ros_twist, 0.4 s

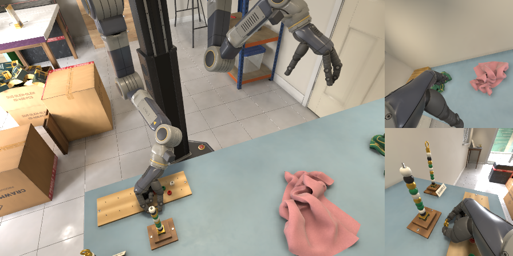R 492 -332 823, 57 -9 -82, -16 -99 1, 3, tips 15 33 124, 16 58 126, 7 44 70, -9 40 62, -20 39 56. L 537 200 1121, 8 -4 -100, -94 -34 -6, 96, tips 15 12 123, 21 -106 124, 4 -106 125, -13 -107 122, -28 -104 102. Base. Camera 863 -360 1485, -64 33 -69, 52 85 -8

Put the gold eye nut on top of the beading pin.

right_twist: {linear: {x: 0.009, y: -0.004, z: 0.155}, angular: {x: 0.01, y: 0.00, z: 0.10}}
right_gripper: {position: 0.000}
right_thumb: {thumb_x: 0.000, thumb_y: 0.000, thumb_z: 0.000}
right_index: {index_x: 0.000, index_y: 0.000, index_z: 0.000}
right_middle: {middle_x: 0.000, middle_y: 0.000, middle_z: -0.004}
right_ring: {ring_x: -0.002, ring_y: 0.002, ring_z: -0.003}
right_little: {little_x: -0.002, little_y: 0.003, little_z: -0.005}
left_twist: {linear: {x: 0.000, y: 0.000, z: 0.000}, angular: {x: 0.00, y: 0.00, z: 0.00}}
left_gripper: {position: 0.096}
left_thumb: {thumb_x: 0.000, thumb_y: 0.000, thumb_z: 0.000}
left_index: {index_x: 0.000, index_y: 0.000, index_z: 0.000}
left_middle: {middle_x: 0.000, middle_y: 0.000, middle_z: 0.000}
left_ring: {ring_x: 0.000, ring_y: 0.000, ring_z: 0.000}
left_little: {little_x: 0.000, little_y: 0.000, little_z: 0.000}
cmd_vel: {linear: {x: 0.000, y: 0.000}, angular: {z: 0.000}}
